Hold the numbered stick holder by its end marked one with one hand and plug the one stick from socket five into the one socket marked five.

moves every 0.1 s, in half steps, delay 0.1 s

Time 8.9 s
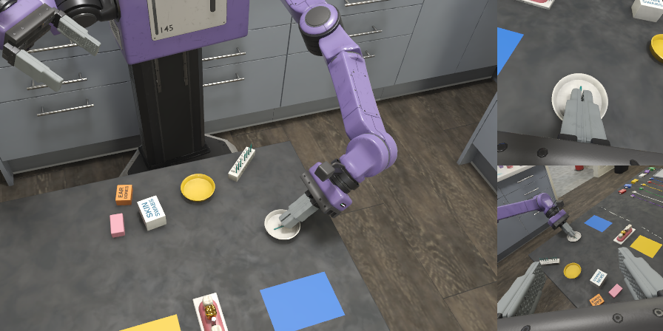C549 R443628408582546466463499407094e350659466 L533703385430564469459499591002e554655484

hold
R519500485500508500497 L499480504502500500505
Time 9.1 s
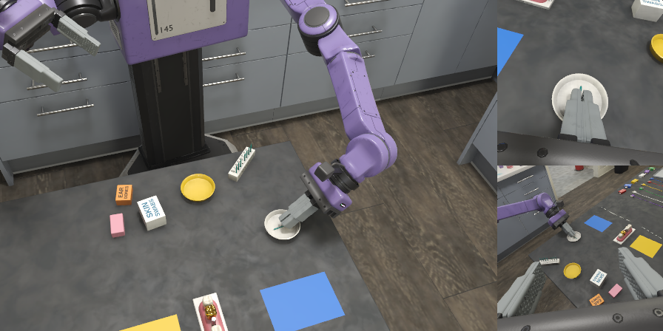C549 R443628408582546466463499407094e350659466 L533703385430564469459500591002e554655484

R539502469502516500495 L496460509506500499500
R565506449502526500496 L490444522516498499500
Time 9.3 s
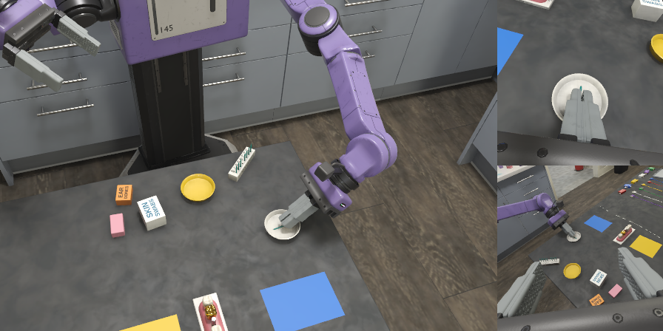C549 R443628408582546465462499408091e350659466 L532702385430565469459499591002e554655484

R583508438504534501495 L483442537525498499500
R598514435504538501495 L477444547531498500500
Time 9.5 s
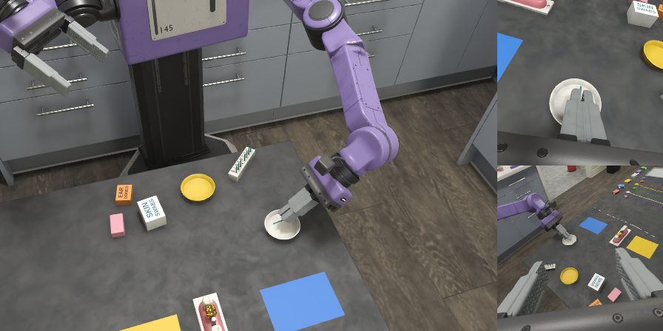C549 R450628402578547459453500412084e352651462 L531696387431566472459495591002e558648486

R607520441502538500494 L477446546533500500500
R613528450502538500500 L480456539529500499500
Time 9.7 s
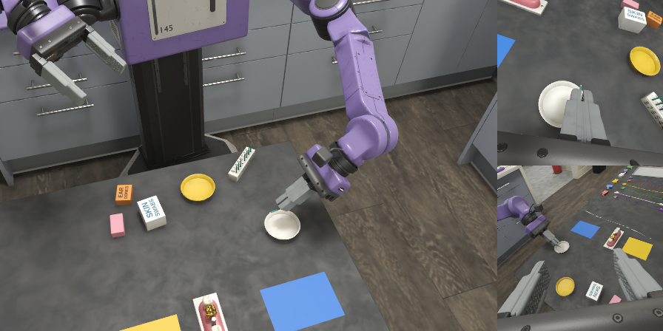C549 R456629398574548453446501416082e353647459 L530692390431568476458489590002e559645486

R615532461502538500496 L484466530526496501500
R617538475502538500500 L490478519540472506500
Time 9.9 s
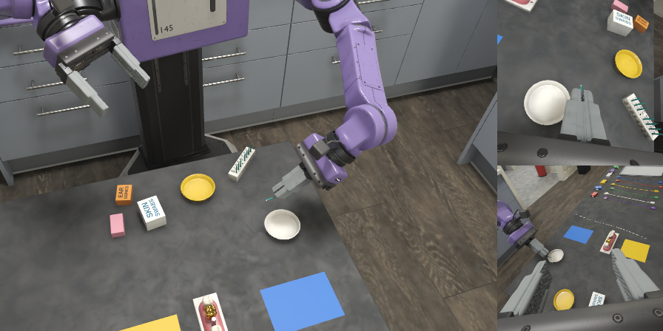C549 R468632392566549443435501424074e361634451 L528687395431571484458479588002e559640487

R616544488502536500496 L496490509559446511500
R614550501500534500500 L499496504573426514500
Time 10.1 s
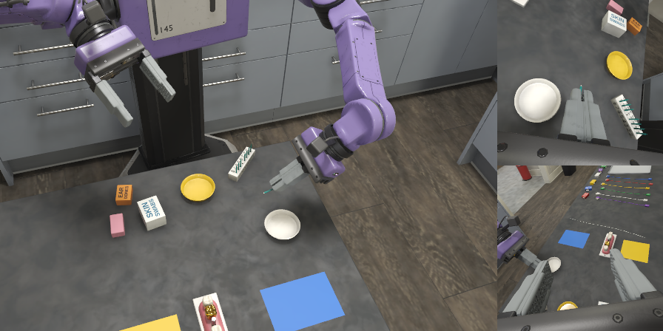C549 R476635390561550438428502430074e365629449 L527686396431571486454472584002e559640487

R610556509500534500496 L500500500579420515500
R606560520500534500500 L500500500579418515500
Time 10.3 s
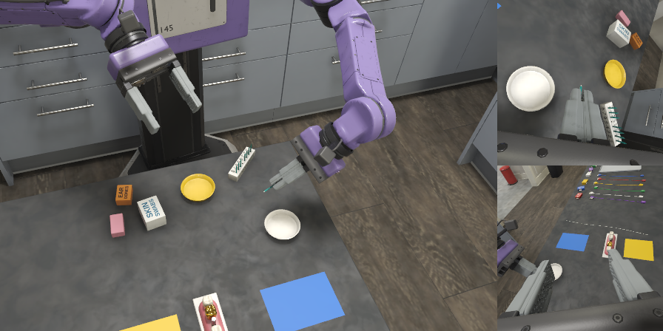C549 R486639390554550433422502438070e374622444 L527686396431571487440454565002e559639487

R602564532502534500496 L500500500579418515500e504502501
R594568540502536500500 L500500500579418515500
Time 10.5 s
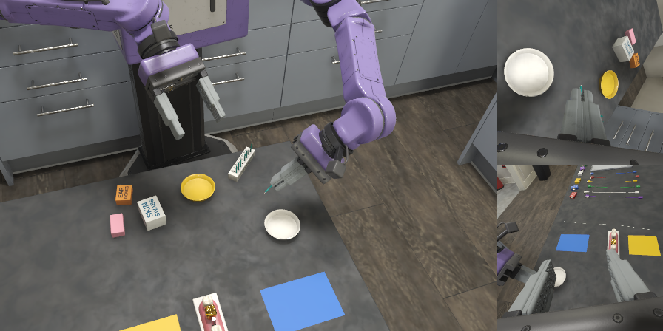C549 R497645392545551427414502448062e392613440 L527686396431571487429435527002e559638487

R588572549502536500496 L500500500579418515500
R579576558502536500500 L500500500581418515500
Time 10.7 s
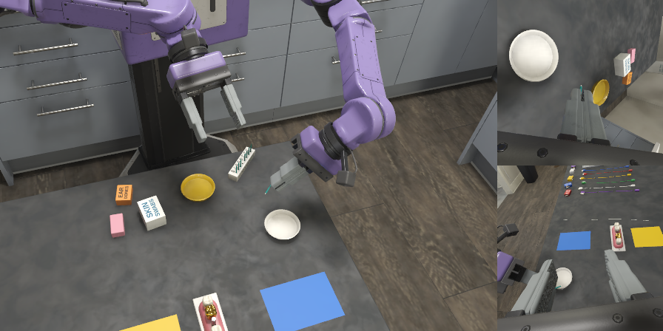C549 R504650395539551424410502455062e399610439 L527686396431571486428430502002e559639487

R571580564502536502495 L500500500581418515500e500502500
R560580572502538502500 L500498500581418515500
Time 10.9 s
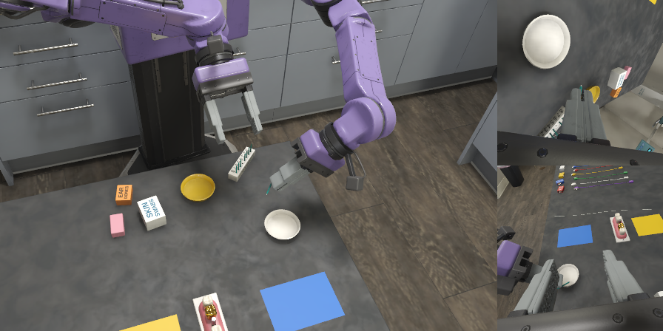C549 R511656399531552420406502466058e413607439 L527686396431571486436431468002e559638487

R552582577504540501496 L499500504577422513500
R539582583504542501500 L493500517560448505500e504494503
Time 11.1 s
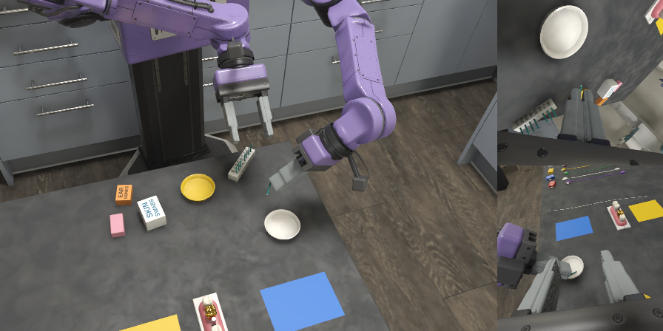C549 R517663405521553418403502477053e426607440 L527686396431571486451439438002e559639487

R529582585504544501500 L483502533543476498500e505488505
R514580586504544503500 L474502552534498492500
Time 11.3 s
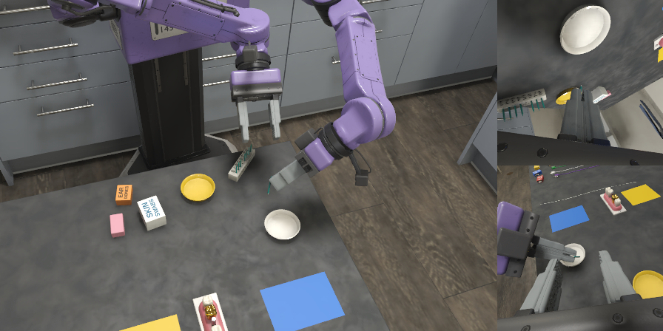C549 R521673414508554416400502492049e445609445 L526686398431572488468456416002e559638488

R507576583504544501497 L467504567535508488500
R496570577504544501500 L461504574537512489500
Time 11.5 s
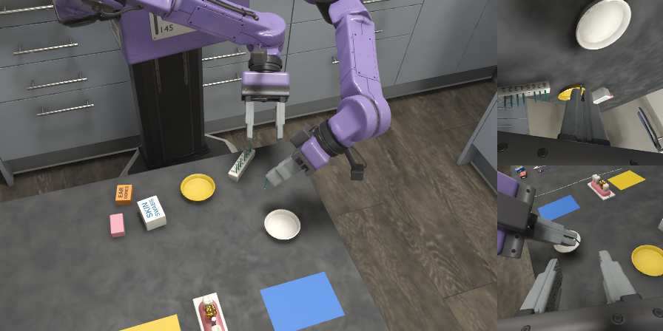C549 R522680421496555416400502506046e454612449 L524686402433574496468465412002e560635488

R487566569504544501500 L461504576537512489500
R477558557504542501500 L463504574537512489500
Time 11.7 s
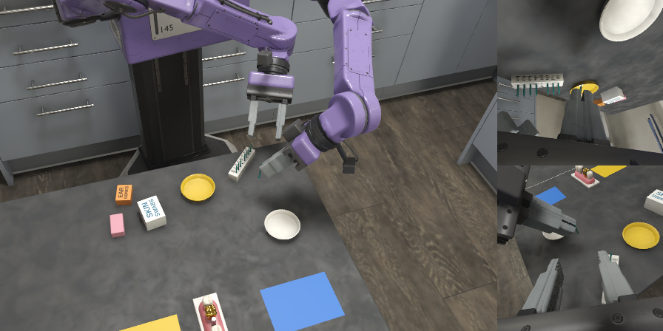C549 R522684427487556418401501516046e458614451 L521686407435576503464473410002e559634488

R475552546504538501500 L467502569535510488500
R478538532502530500500 L473502558528510491500
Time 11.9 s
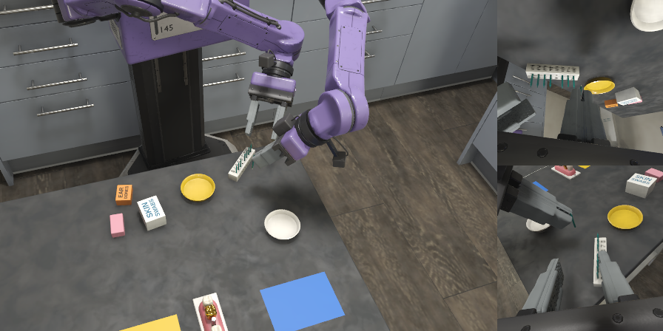C549 R520690432477556421404501529046e464617454 L518687414438577514461485409002e559632489

R483528523502522500500 L478500543522508494500
R490514512502512500500 L487500524
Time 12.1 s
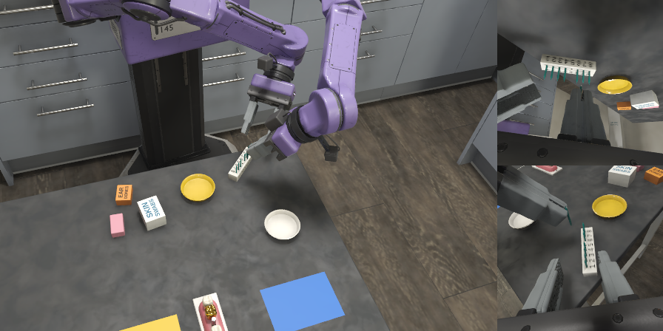C549 R518694435469557424408501539046e466620455 L515687419441577523458495409002e557630489

hold
hold
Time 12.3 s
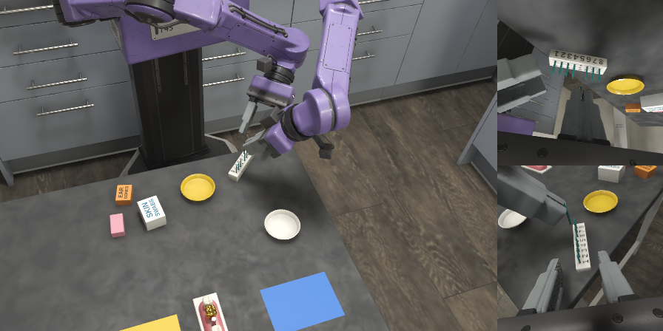C549 R517696437465557426410500543046e468621456 L514687422442577528456499410002e557630489

R500500500
hold
R500502498500500500495 L500502502
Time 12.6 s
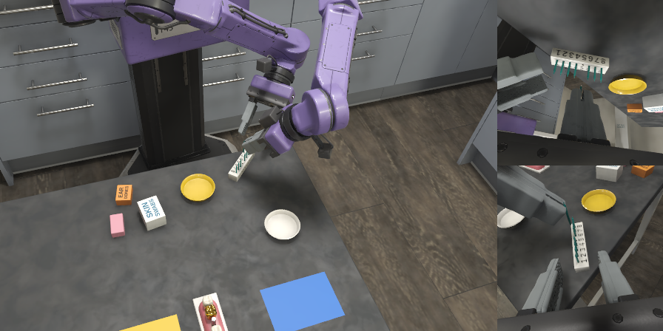C549 R517696437464558426410500544046e467621456 L514687422442576528456500410002e557630488

R496516489 L502516500
R490532476500502500495 L504530501
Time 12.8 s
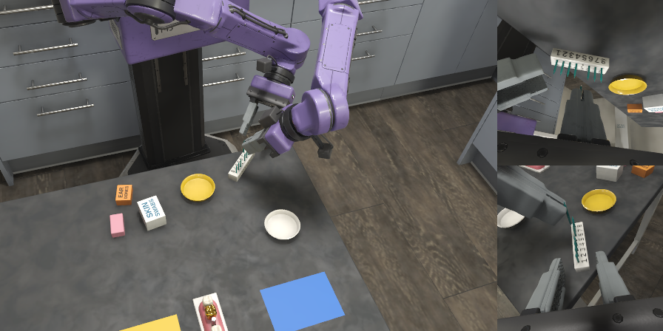C549 R517696437464558426410500544041e468621456 L514687422442576528456500410002e557630488

R487538471 L504538501
R489534473 L502536500
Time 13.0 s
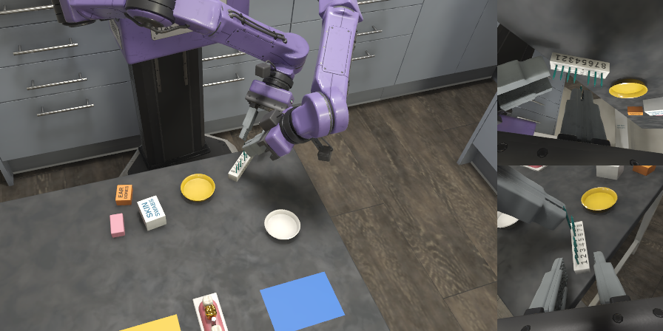C549 R516700434464558427410500544036e467624454 L514691422442576528456500410002e557631488

R493520484 L502522500
R495510493
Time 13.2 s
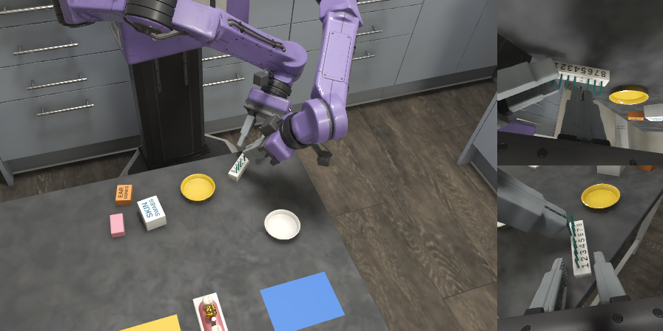C549 R515702432464558427410500544036e467625453 L514693422442576528456500410002e557632488

L500502500
R500500500500500500495
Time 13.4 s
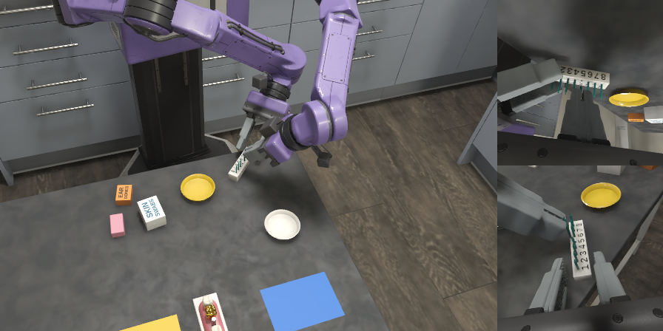C549 R515703432464557427410500544036e467626452 L514694422442576528456500410002e557633488

hold
R500500500500500500495
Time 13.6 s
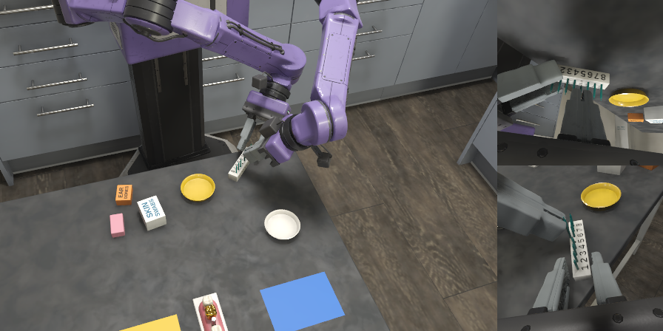C549 R515703432464558427410500544031e467626452 L514694422442576528456500410002e557633488

hold
R500500502500500500495
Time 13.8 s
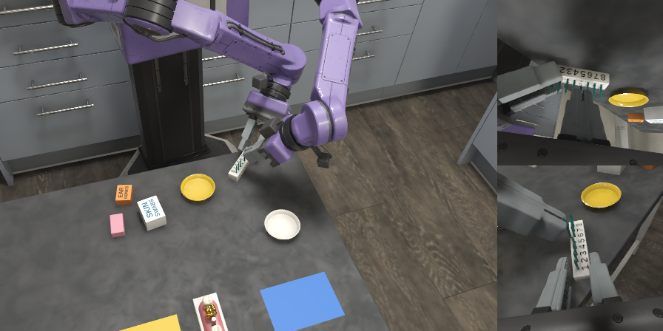C549 R515703432464557427410500544026e467626452 L514694422442576528456500410002e557633488

hold
R500500500500500500495
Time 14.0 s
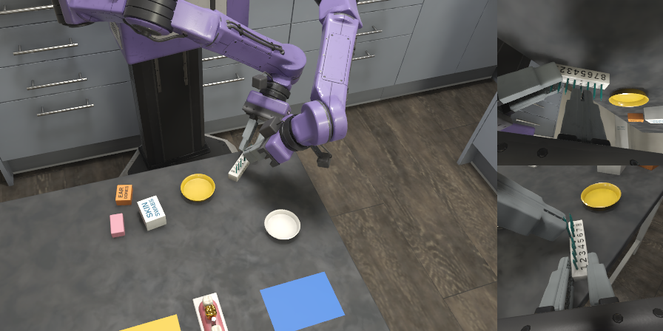C549 R515703432464557427410500544022e467626452 L514694422442576528456500410002e557633488

hold
R500500500500500500495
hold
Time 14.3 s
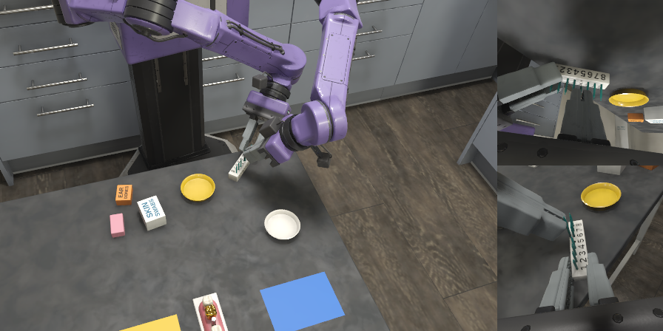C549 R515703432464557427410500544021e467626452 L514694422442576528456500410002e557633488

hold
L498504502
L495506503
L495508503
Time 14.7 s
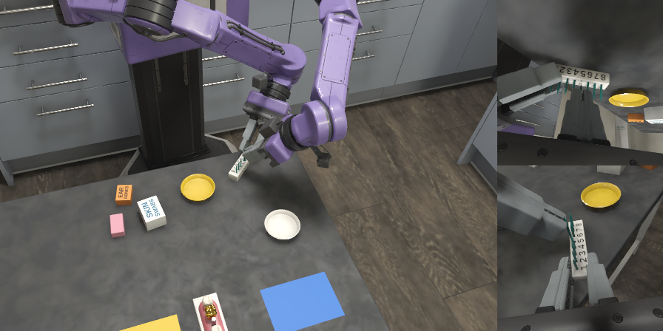C549 R515703432464557427410500544021e467626452 L514694422442576528456500410002e557633488

L498508502
L500508500
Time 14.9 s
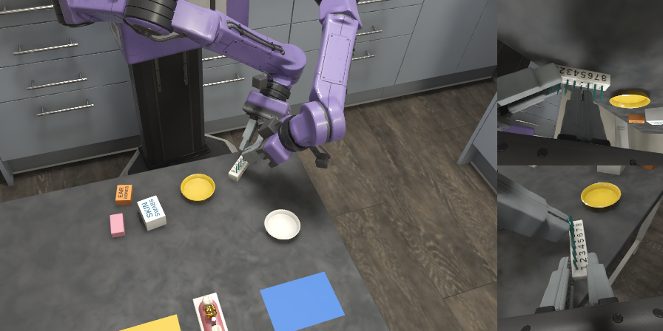C549 R515703432464557427410500544021e467626452 L514695423442576528456500410002e558633488

L500506500
L500506500
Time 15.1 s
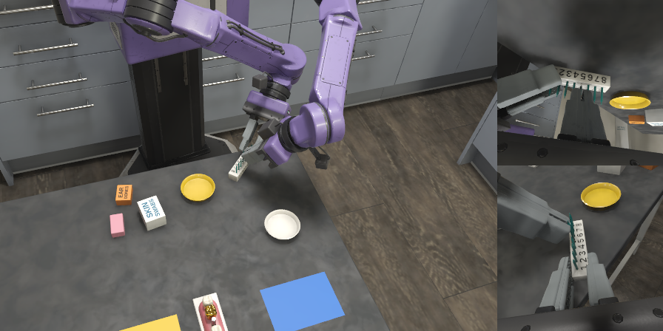C549 R515703432464557427410500544021e467626452 L514696423442576528456500410002e558633488

L500506500
L500508500
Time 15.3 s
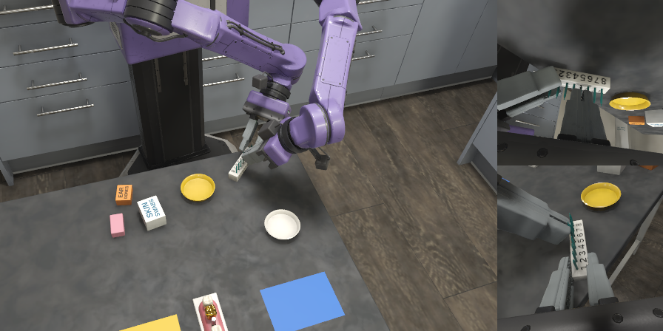C549 R515703432464557427410500544021e467626452 L514696423442576528456500410002e558634488

L500508500
hold
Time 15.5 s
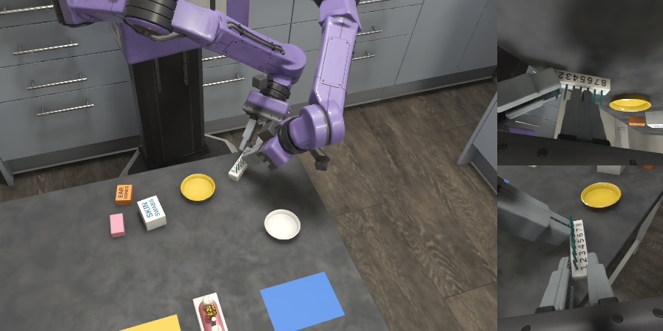C549 R515703432464557427410500544021e467626452 L514697423442576528456500410002e558634488

hold
hold
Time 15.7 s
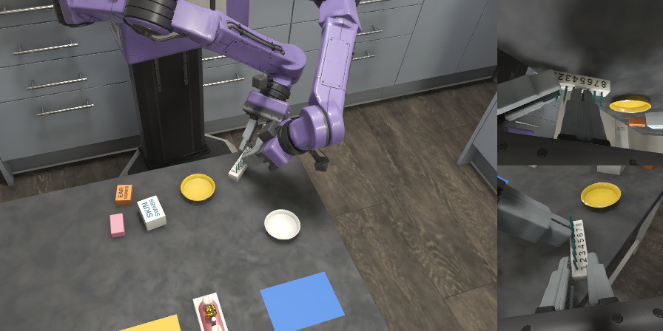C549 R515703432464557427410500544021e467626452 L514697423442576528456500410002e558634488

L500502500500500498511
hold
hold
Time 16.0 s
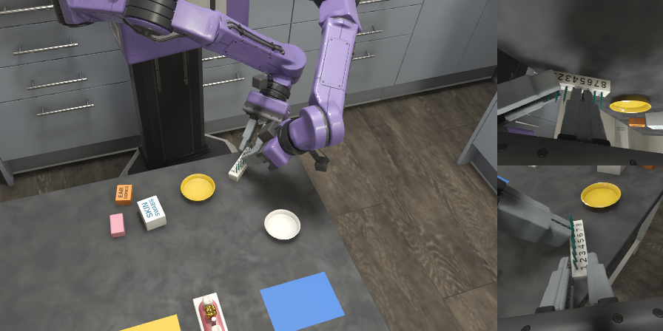C549 R515703432464557427410500544021e467626452 L514697423442576528456500410013e558634488

hold
L500498500
L498486498496500499500
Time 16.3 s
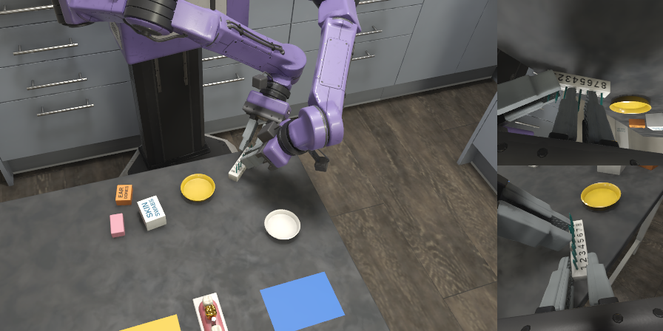C549 R515703432464557427410500544021e467626452 L514698423442577528456500410013e557634487

L495476495491500494500
L492474490483500491500
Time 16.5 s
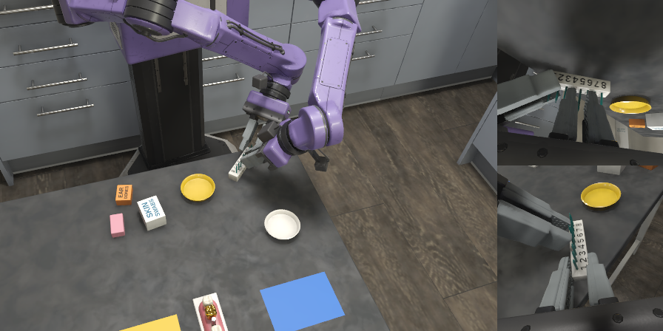C549 R515703432464557427410500544021e467626452 L514697423443577528456500410013e558634488

L490480490476500485500
L490490490476500485500
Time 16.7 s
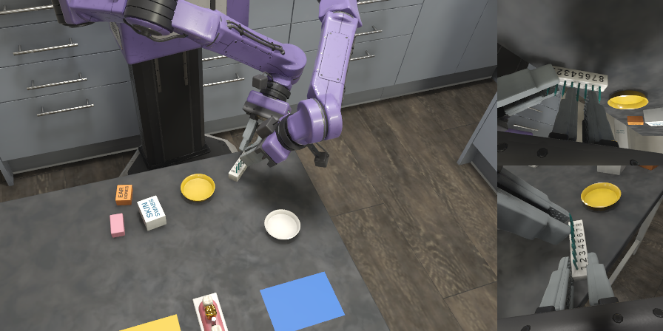C549 R515703432464557427410500544021e467626452 L513695422445579525456497410013e558631489

L491496492482502488500
L495504495489500494500
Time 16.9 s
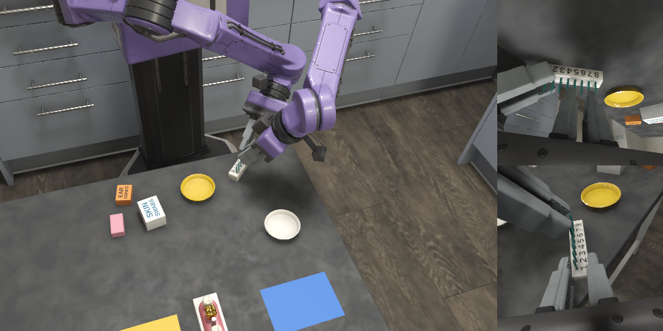C549 R515703432464557427410500544021e467626452 L512693421449584517456492411013e559627491

L499510496494500497500
L500514498
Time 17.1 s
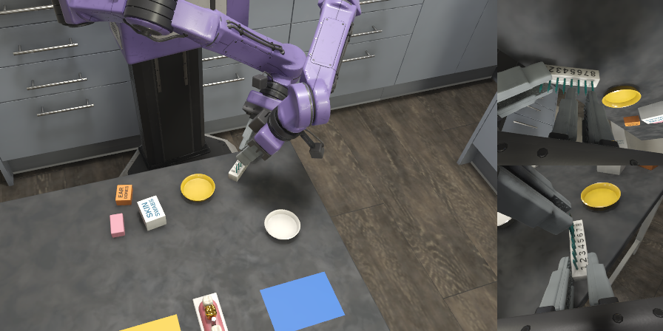C549 R515703432464557427410500544021e467626452 L512694420451586515455490411013e559626491

L502516500
L500516500
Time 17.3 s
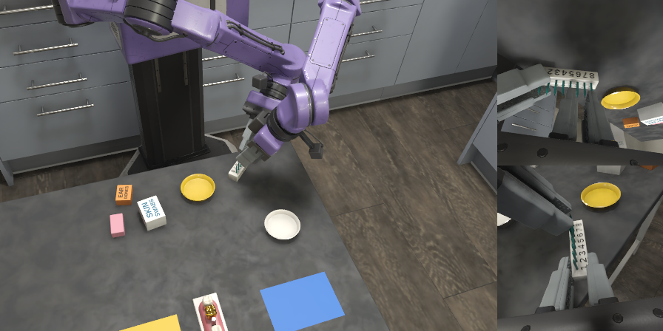C549 R515703432464557427410500544021e467626452 L512695420451586514455489411013e559627491

L500518502
L502516500
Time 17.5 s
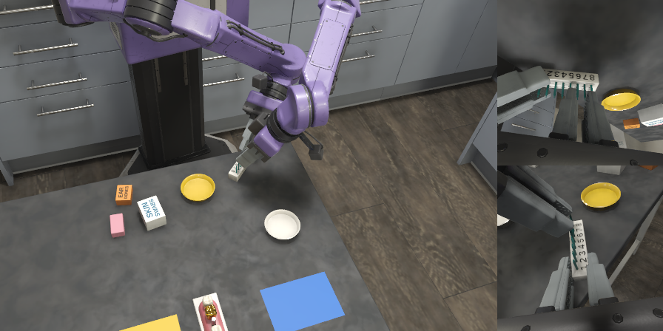C549 R515703432464557427410500544021e467626452 L512696420451586514455489411013e559628491

hold
hold
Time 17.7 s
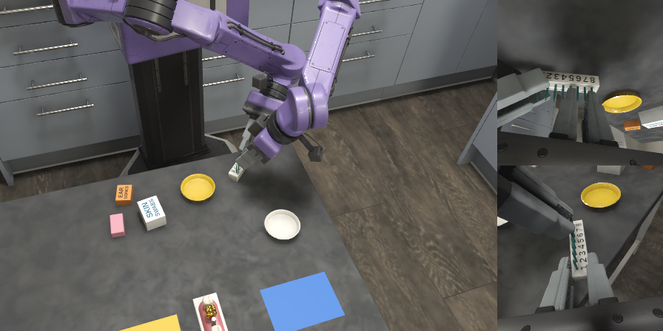C549 R515703432464557427410500544021e467626452 L512696420451586514456489411013e559628491

L502494500
L504478499500500498509
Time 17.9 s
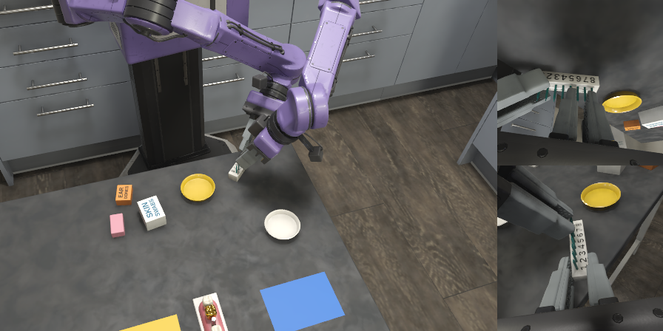C549 R515703432464557427410500544021e467626452 L512696420451586514456489411013e559628491

L515462495
L528450491500500500512
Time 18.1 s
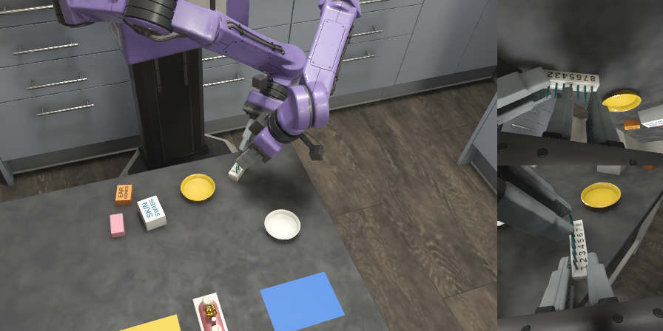C549 R515703432464557427410500544021e467626452 L513693420451586515456490411022e559626491

L539450489
L545450486500500500507
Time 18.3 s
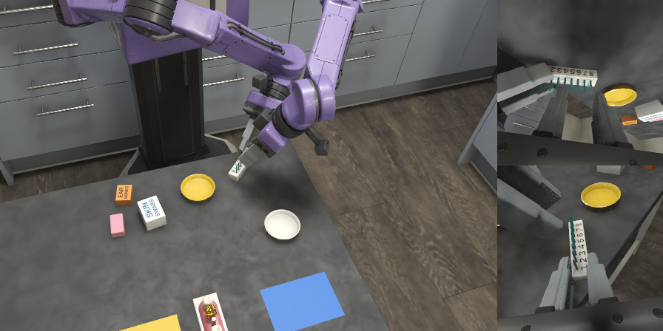C549 R515703432464557427410500544021e467626452 L515690419451586514456490411033e559626491

L543456486
L537462489
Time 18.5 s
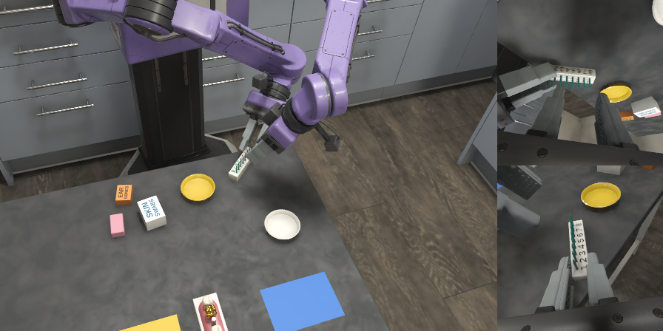C549 R515703432464557427410500544021e467626452 L519686418451586514456490411040e559625492

L522476492
hold
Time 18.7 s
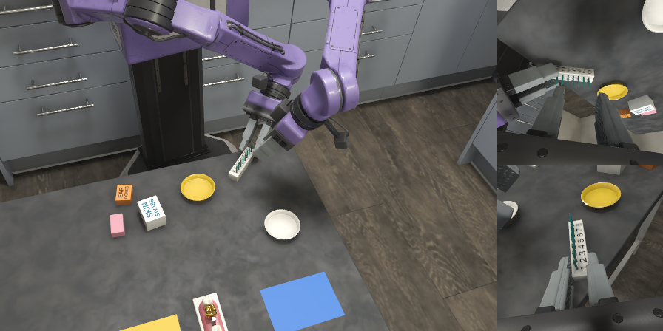C549 R515703432464557427410500544021e467626452 L523682417451586514456490411040e559624492

hold
hold
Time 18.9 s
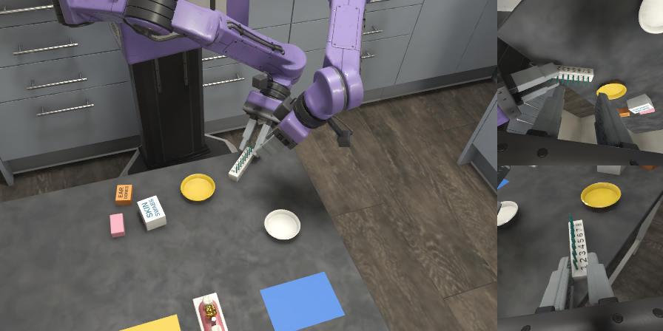C549 R515703432464557427410500544021e467626452 L523682417451586515455490411040e559624492

R500500500500500500525
hold
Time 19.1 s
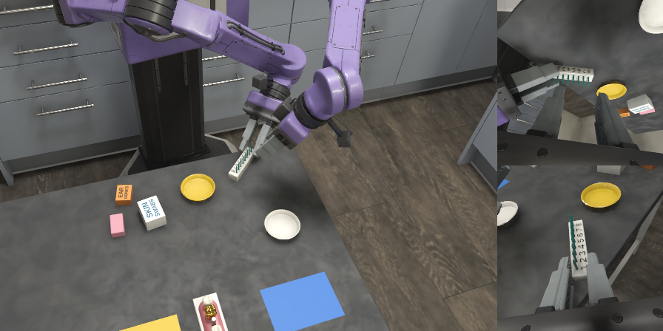C549 R515703432464557427410500544021e467626452 L523682417451586515455490411040e559624492

hold
hold
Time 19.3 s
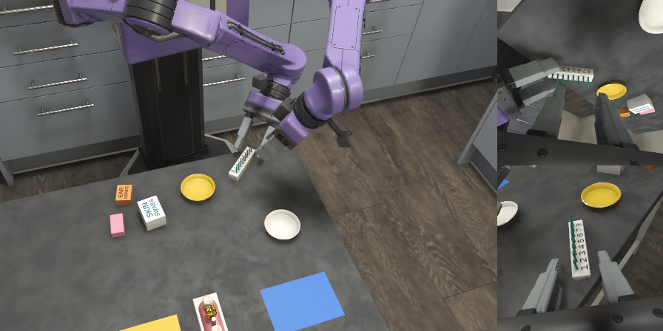C549 R515703432464557427410500544046e467626452 L523682417451586515455490411040e559624492

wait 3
Re494512487
Re490526476
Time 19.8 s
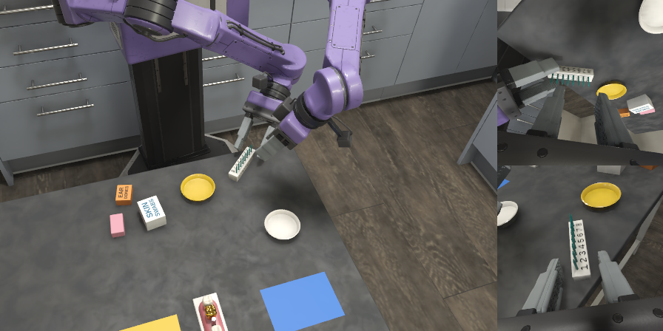C549 R515703432464557427410500544046e467626452 L523682417451586515455490411040e559624492

Re486534469
R500496502e490530476
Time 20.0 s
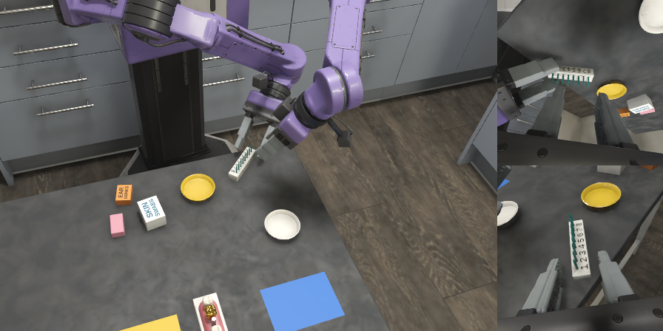C549 R515703432464558427410500544046e466628450 L523682417451586515456490411040e559624492

R506484511e498514491
R512470525e506490511
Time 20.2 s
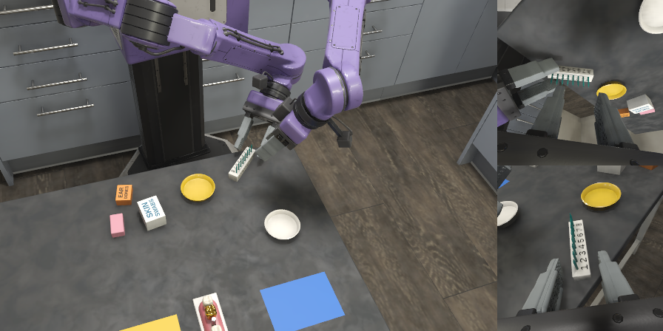C549 R515702432464558427410500544046e465631448 L523682417451586515456490411040e559624492

R519456538e513474527
R524446547e518466536
